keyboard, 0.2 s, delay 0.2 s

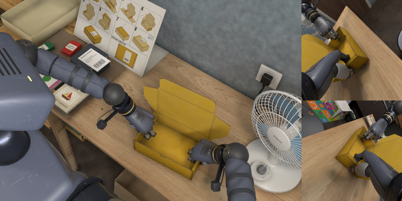R 186 1077 536, 19 96 19, -87 7 48, 4, tips 17 51 123, 23 71 125, 6 70 124, -10 45 57, -22 42 51. L -22 1081 660, 7 97 24, -83 -7 55, 3, tips 17 -42 124, 23 -61 124, 6 -60 123, -10 -44 55, -22 -42 51. Base. Camera 1116, 0 80 60, 100 -1 0

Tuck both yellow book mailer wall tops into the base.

R> a4 r6 w3 z6 thumb 0 -1 0 index 0 1 0 middle 0 1 0 L> d2 r6 s1 j1 z7 thumb 0 1 0 index 0 -1 0 middle 0 -1 0
